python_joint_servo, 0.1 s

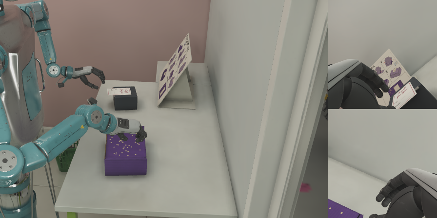R joints 24 49 -33 121 36 -53 60, 477 -169 201, 13 50 -86, 99 -2 13, 26, tips 15 27 124, 21 67 126, 4 68 126. L joints 11 86 -82 111 -76 -70 152, 337 451 117, 69 6 -72, -72 -6 -69, 28, tips 15 -25 125, 21 -68 126, 4 -68 126. Torso joints 370. Base. Camera 442 -1317 933, 11 87 -47, 99 -10 5
right.servo_j([0.424, 0.863, -0.585, 2.121, 0.626, -0.919, 1.047])
right.gripper.move(0.026)
right.move_thumb(0.015, 0.027, 0.124)
right.move_index(0.021, 0.067, 0.126)
right.move_middle(0.004, 0.068, 0.126)
left.servo_j([0.193, 1.502, -1.428, 1.937, -1.320, -1.229, 2.659])
left.gripper.move(0.028)
left.move_thumb(0.015, -0.025, 0.125)
left.move_index(0.021, -0.068, 0.126)
left.move_middle(0.004, -0.068, 0.126)
torso.move(0.370)
base.move(0.000, 0.000, 0.000)

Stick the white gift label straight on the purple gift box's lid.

right.servo_j([0.424, 0.862, -0.585, 2.120, 0.624, -0.920, 1.048])
right.move_index(0.021, 0.068, 0.126)
left.servo_j([0.177, 1.315, -1.431, 1.724, -1.437, -1.384, 2.712])
left.move_thumb(0.015, -0.026, 0.125)
